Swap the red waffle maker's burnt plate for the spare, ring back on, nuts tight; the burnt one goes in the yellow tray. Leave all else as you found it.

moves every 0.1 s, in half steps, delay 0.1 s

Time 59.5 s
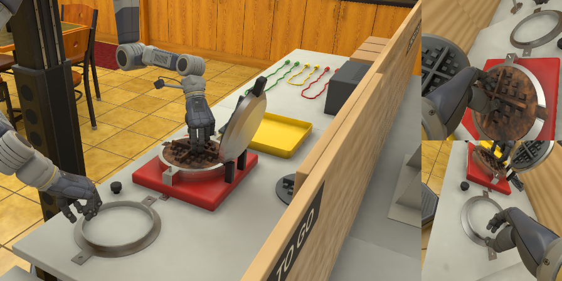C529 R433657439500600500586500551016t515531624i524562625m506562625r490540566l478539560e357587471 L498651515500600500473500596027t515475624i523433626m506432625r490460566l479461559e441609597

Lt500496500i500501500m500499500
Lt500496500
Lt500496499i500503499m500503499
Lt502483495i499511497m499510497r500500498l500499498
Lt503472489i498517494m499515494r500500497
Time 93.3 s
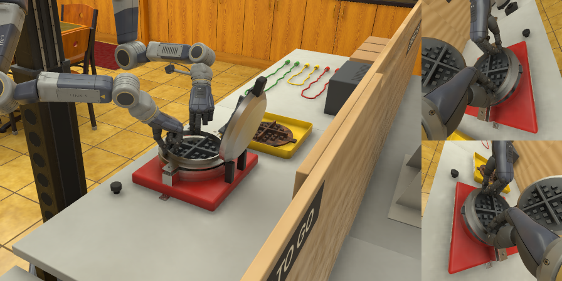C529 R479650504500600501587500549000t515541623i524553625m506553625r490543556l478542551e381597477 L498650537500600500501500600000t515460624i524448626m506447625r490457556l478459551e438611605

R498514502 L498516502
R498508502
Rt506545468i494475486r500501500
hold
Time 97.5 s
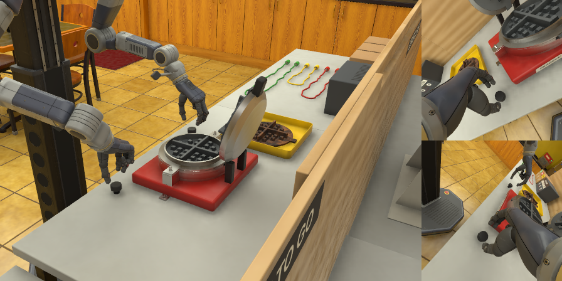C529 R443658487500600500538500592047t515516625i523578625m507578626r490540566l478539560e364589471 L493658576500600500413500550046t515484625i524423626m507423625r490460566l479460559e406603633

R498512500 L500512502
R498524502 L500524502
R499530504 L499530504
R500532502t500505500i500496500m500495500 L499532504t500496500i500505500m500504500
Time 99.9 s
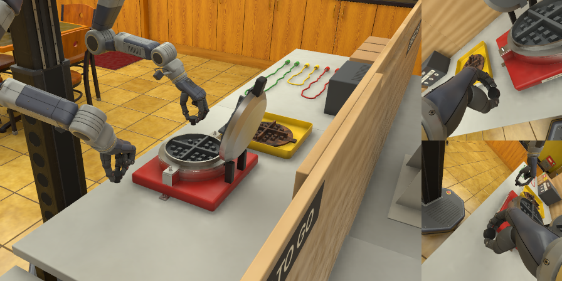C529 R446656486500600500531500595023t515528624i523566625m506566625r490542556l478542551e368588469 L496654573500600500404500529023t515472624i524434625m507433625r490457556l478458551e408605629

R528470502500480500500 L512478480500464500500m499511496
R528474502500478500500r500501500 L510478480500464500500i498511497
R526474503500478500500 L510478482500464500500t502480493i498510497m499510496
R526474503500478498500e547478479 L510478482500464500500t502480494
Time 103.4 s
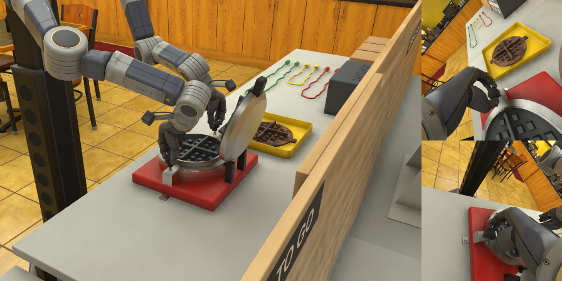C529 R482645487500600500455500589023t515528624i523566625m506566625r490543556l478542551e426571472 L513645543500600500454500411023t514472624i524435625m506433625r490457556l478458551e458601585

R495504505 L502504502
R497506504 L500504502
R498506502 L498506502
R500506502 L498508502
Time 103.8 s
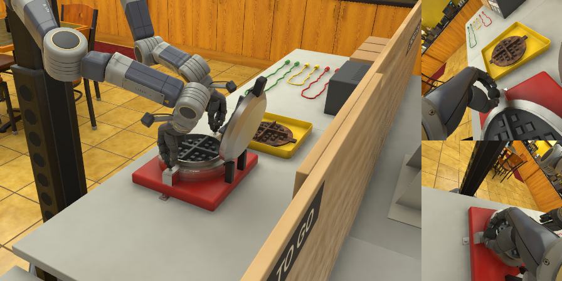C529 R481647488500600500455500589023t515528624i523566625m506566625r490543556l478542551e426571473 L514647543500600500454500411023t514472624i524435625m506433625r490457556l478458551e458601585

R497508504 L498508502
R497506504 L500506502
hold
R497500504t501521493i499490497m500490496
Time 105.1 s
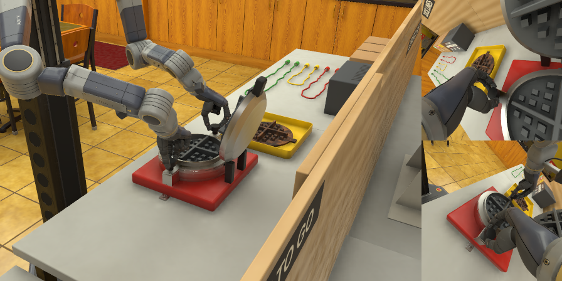C529 R481648488500600500546500589023t513528624i524565625m506567625r490543556l478542551e398581464 L513648543500600499401500486023t515472624i524434625m506433625r490457556l478458551e445610606

R500502500498598500500 L497502504500596500500
R500502500500588500500 L500502502500588498500
R498504502500584498500 L500502502500584498500
R498502502500582498500 L500502502500582500500e502498511
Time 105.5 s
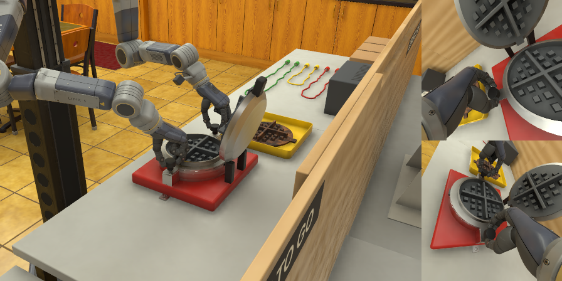C529 R481648488499600500589501546023t513528624i524565625m507567625r490543556l478542551e385586465 L513648543500600500411500545023t515472624i524434625m507433625r490457556l478458551e438611612

R500502502500582500500t505522493 L500502502498582500500e524496513
R500502502500586502500 L502502502498586500500
R500502502500592500500 L501502504500592500500e565492510
R500502502498598500500 L502504502500598500500
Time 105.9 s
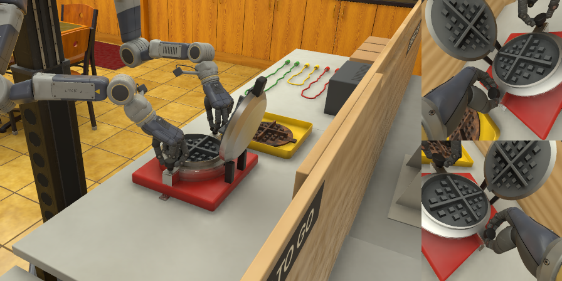C529 R481648488500600501599500484023t514528624i524566625m507567625r490543556l478542551e378597478 L513648543500600500455500589023t515473624i524435625m507434625r490457556l478458551e442610614

R500502502498604502500e541538578 L502504502500604502500
R498502502500610502500 L502504502500608502500
R498502502500612500500e586494508 L502504502500610500500
R498502502498612500500 L502504502500612500500
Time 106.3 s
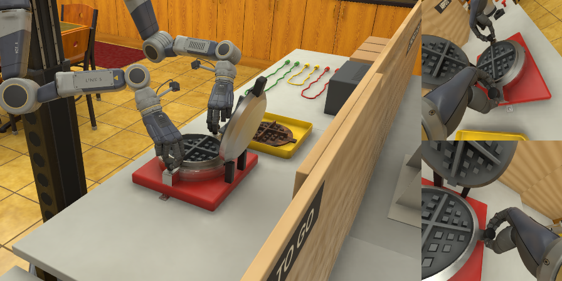C529 R482648488500600501550501413023t515528624i524566625m507567625r490543556l478542551e391605494 L513648543500600500541500591023t515472624i524435625m507434625r490457556l478458551e468602613

R500502502498612502500 L502504500502612500500e606424451
R500502502500612502500t502514496i499493498m499493497 L502504500502610500500t500484496i499508498m500507498
R500502500500612500500t500503499i500498499m500498499 L502504502500610500500t500496499i500502499m500502499
R500502502500584500500t500499500i500501500m500501500 L502502500500584500500t500501500i500499500m500499500
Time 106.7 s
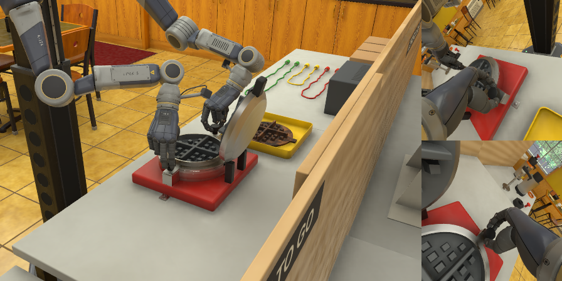C529 R482648488501600500468500405025t515527624i524566625m506567625r490543556l478542551e414599497 L514648543500600499595500530024t515472624i524434625m507433625r490457556l478458551e487586600

R497502504500500500500t500498500i500503500m501503500e503496496 L500502500502500500500t500503500i500498500m500498500
R498500502500424500500t501497500i500504500m500503500e438522475 L497502504502424500500t499504500i499498500m500497500
R495498503500394500500t501495500i500505500m500504500r500499501l500500501 L497500505500394500500t500504500i499498500m500497500
R493496505500390500500t500496500i500503500r500498503l501498503 L495496503498390500500t500503500i499498500
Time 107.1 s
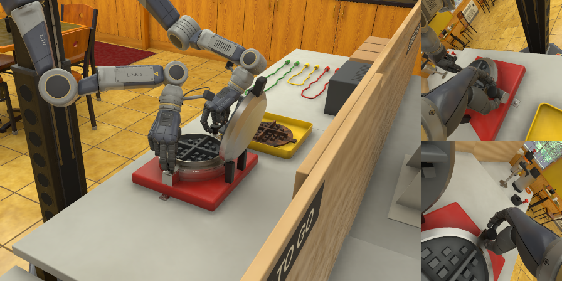C529 R482649488500600500492500400031t515524624i524570625m507570625r490543556l478542551e410600496 L514649543500600501585500552031t515476624i524430625m507430625r490457556l478458551e485589603

R495498503500390500500t500498500r500497504l501497504e395524495 L496496501498390500500m500499500
R496500499500390500500r500499506l500499503 L496498499500390500500t500501500r500501501l500501501
R498500498500390500500l500500502e415508499 L496500497500390500500r500501502l500500503
R500498498500392498500r500500504l500500502e437492470 L496498497500394500500i500499500r500502506l500501504
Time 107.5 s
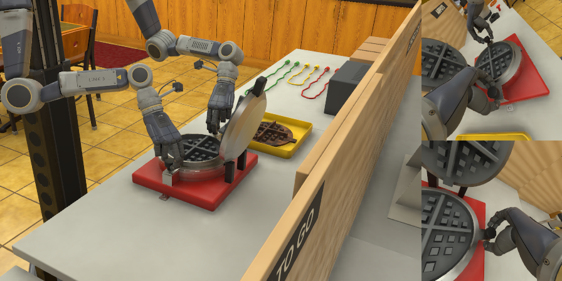C529 R481649488499600501569501427036t515521624i524572625m507573625r490541562l478540555e388606495 L514649544500600500518500598035t515478624i523429625m507428625r490458557l478458552e465604615

R498498498498400498500 L498498500500400500500r500501504l501502506
R496500497500406500500r500500502l500500502e478452408 L498498500500406500500r500503504
R496502497500410500500l501500502 L496498497500412498500r500502503l500500502
R497502495502414500500r500500501 L496500497502416498500r500501503l500500502e456506485
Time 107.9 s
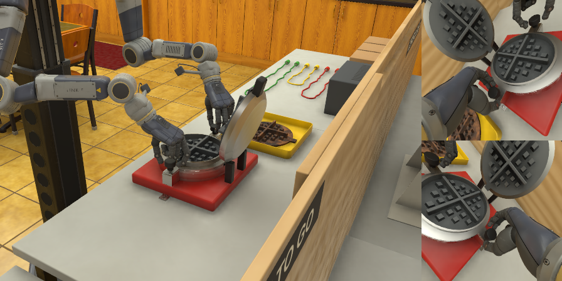C529 R481649488500600499600500494036t515521624i524572625m507573625r490541565l478540557e378601483 L514649544500600499445500584035t515478624i524428625m507428625r490461562l479460558e444610615

R497500495502416502500i500500501l501500501 L496502499502416500500
R499498496500416502500l500500501 L496502499502416500500e497500485
R500498498500416500500 L500500500500416500500r500499501
R502496498502410500500 L498500500500410500500l500501500e532496466
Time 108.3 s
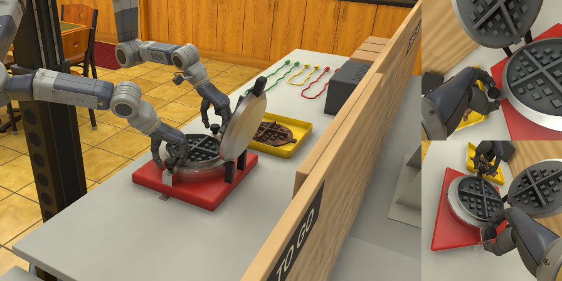C529 R481649487499600499579501561036t515521624i524572626m507573625r490540566l478540559e387584464 L513649543500600500404500527035t515478624i524428625m507428625r490461565l478460559e439611611

R502496500502400500500 L500500500500402500500r500499501
R502496502500394498500t500504500i500494500m499495500 L500498498500396500500t500496500i500505500m499505500
R502498502500392498500 L500498500502392500500
R502498502500390500500t500504500i500494499m500495500 L500498500502390500500i500505500m500505500
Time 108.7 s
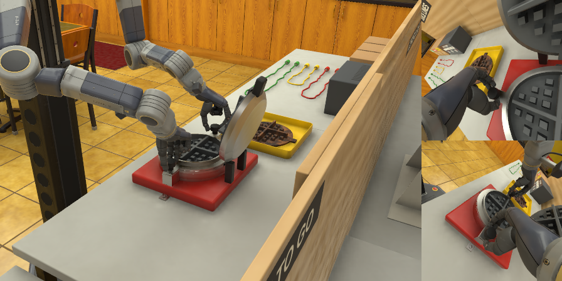C529 R481649487500600499523501597031t515523624i524569626m506570625r490540566l478540559e402579464 L513649543500600499408500461031t515476624i524430625m506431625r490460566l478461559e446609603

R500498502500390500500t500504500i499498499m501500500e628452553 L500498500500390500500t500500501i500504500m500504500
R500496502500440500500m500501500 Lt501490498i500504499m500504499r500500499l501500499
R498496502500530500500t500504499i499496499m500497499 L496498501502528502500t502478494i499509497m500509496r500500497l501499497
R494500501498590500500t501515496i499489497m499491497r500500498l501500498 L493498503502590502500t503471489i498513495m499514493
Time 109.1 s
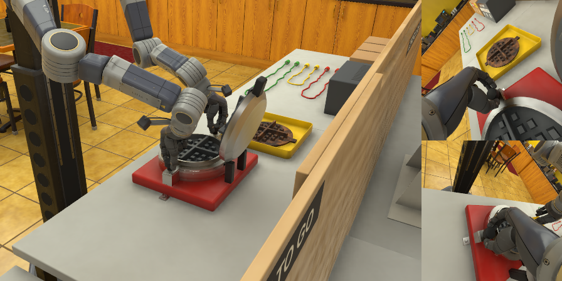C529 R482649488500600500477500597027t515526624i524568625m506568625r490540566l478540559e420573469 L514649543500600500435500424024t516474624i524436625m506433625r491460565l479461558e455604590

R492498500498608500500t503525491i498483495m499486495r500500497e381542461 L493498503500608500500t502475491i498510497m499512495r500500497l501500497
R494498501500610500500t505528490i498483495m499486495r500500497l501500497e384538476 L493498503500610500500t500473490i498511496m500513494r500500497l500500498
R496500501500608500500t506528490i497483495r500500497 L495498505500608500500t499475491i498512496l500500498
R495500503500602500500i497483495r500500497l500500498 L497498505500604500500t498475491r499500497l500500498
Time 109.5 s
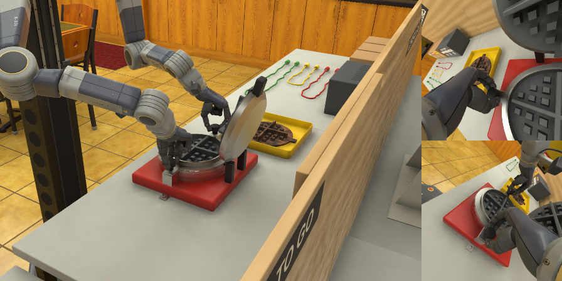C529 R482649487499600500555501583023t513528624i524566625m505565625r490540562l479540556e395582464 L513649543499600500400499495023t518472624i523435625m506433625r491460561l479460555e443610607

R495498503500596498500r500500497l500500498e419544524 L497498505500598500500l500499498
R495500503498590500500t506525491i498485495m500488495r500500497l500501498 L499498506498592498500t497476491r500499497l500499498
R497500505498588500500t506521493i498486496m500489496r500501497l500501498e454548546 L499498506498588498500
R497498505500586500500t506519494i498488496m500490496l500501498 L501498504498586500500i499512496m499513495l500499498
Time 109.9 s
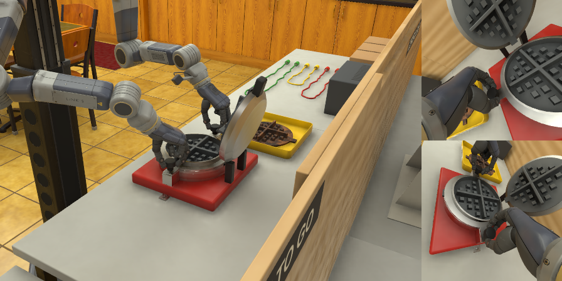C529 R481649487499600500593501536023t513528624i524566625m505566625r490540559l479540554e383589468 L513649543500600500416500554023t517472624i523435625m506433625r490459558l479460553e437611612

R499498506500586500500t506516495i498488497m501492497r500501498l500501498 L503498505500586500500r500499499e540496502
R499498506498592500500t506515496i498488497r500501498 L503498505500590500500
R499498506498596500500 L505498505498596500500
R499498506498602502500i498489497r500501499 L505498505498604500500r499499499
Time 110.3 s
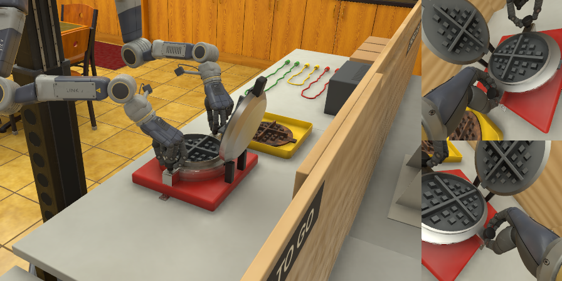C529 R481649487500600501595500470024t514527624i524566626m506566625r490542557l478542551e378602485 L513649543500600501468499595023t516472624i524436624m506433625r490458557l478459551e443610612

R499500506500608502500e564514536 L505498503498608500500
R501500506498610500500 L505498503498610500500
R501500506498610500500t505518495i498488497m499492497r499501499 L506498501500612500500
R501498504498610500500e613470495 L506498499500612500500
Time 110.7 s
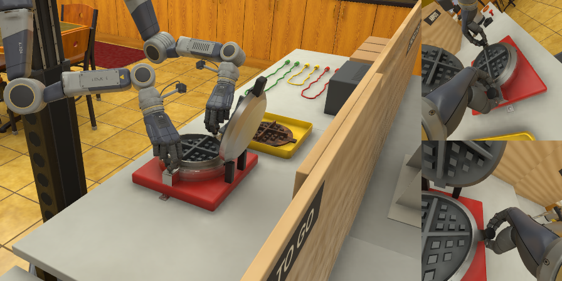C529 R481649488500600501544500410024t514527624i524566626m506565625r490542556l478542551e389606495 L513649544500600500546500589022t516472624i524436624m506433625r490458556l478459551e464604610

R501498504500610502500t504514496i498491497m500494497 L506498499500612502500t498481494i498508498m500510496r500499500
R502498502500612502500t501505499i499497499m501498499r501500500 L504498499500610502500t499494498i499503499m500504499r500499500
R504498503500604502500t500499500i500501500m501501500 L504498499498602500500t500501500i500499500m500499500r500501500
R502498502500564500500t501498500i500502500m500502500 L502496498498564500500t500502500i500499500m500498500r500501500
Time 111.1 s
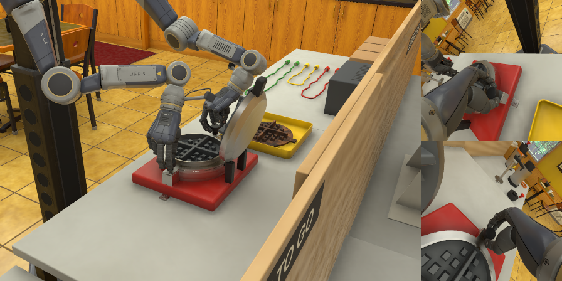C529 R482649488500600500463500407025t513526624i524567626m506566625r490543556l478542551e412600497 L513649544500600500597500525024t516472623i524435625m506432625r490457556l478459551e484589598

R499498504500522500500t501497500i500504500m500503500 L500496498500524500500t499503500i500498500m500497500
Rt500496500i500504500m500503500 Lt499504500i500498500m500497500
Rt500497500i500504500m500504500r500498504l501498502
Rt501498500l501497503 Lm500500499
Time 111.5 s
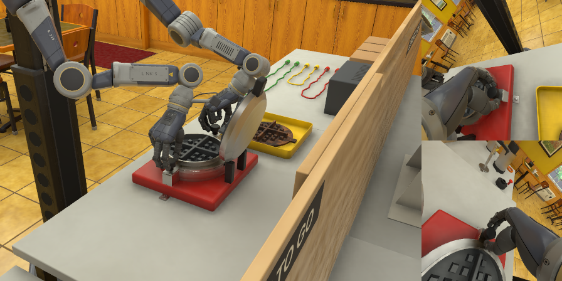C529 R482649488500600500446500416033t514523624i524571626m506571625r491543556l478541551e419597500 L514649543500600500600500506032t516476624i524431625m506428625r490458556l478459551e487583591

Rm500501500r499500505l500499505 Lm500501500
Rr499499505l500499504
R498500498r500499504 L496498499
Rr500499503l501499502
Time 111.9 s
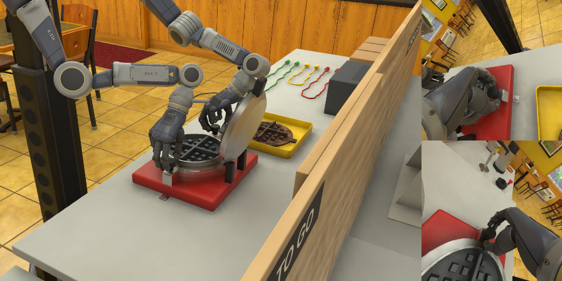C529 R482649488500600500446500416036t515521624i524573626m506572625r490540563l479539557e419597500 L514649543500600500600500506033t516477624i524430625m506429625r490458556l478459551e487583591

Rr500500502 Li500500499
Rr500500502l500500502
hold
R498498500500476500500l500501501 L498498502500476500500
R496498499500432500500e446522476 L496500501500430500500
